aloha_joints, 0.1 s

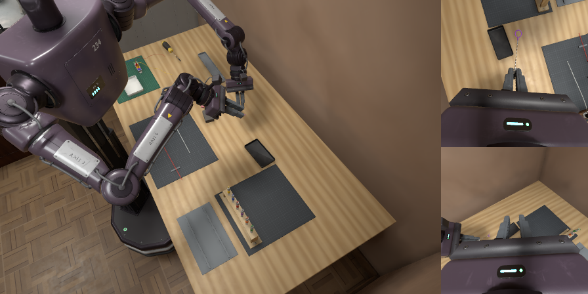R joints 54 9 -76 102 -26 -77 91, 510 160 1166, 78 27 -57, 33 -94 0, 19. L joints 67 78 -99 97 -38 13 47, 456 337 984, 24 -44 -87, -88 -48 0, 5. Torso joints 916. Base. Camera 710 -446 1905, -24 50 -83, 93 36 -5
[1.171, 1.364, -1.720, 1.690, -0.664, 0.224, 0.812, 0.04, 0.939, 0.150, -1.327, 1.781, -0.448, -1.341, 1.591, 0.18, 0.916, 0.000, 0.000, 0.000]

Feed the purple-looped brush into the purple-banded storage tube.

[1.024, 1.362, -1.609, 1.812, -0.570, 0.133, 0.890, 0.05, 0.941, 0.150, -1.330, 1.779, -0.447, -1.340, 1.592, 0.18, 0.916, 0.000, 0.000, 0.000]
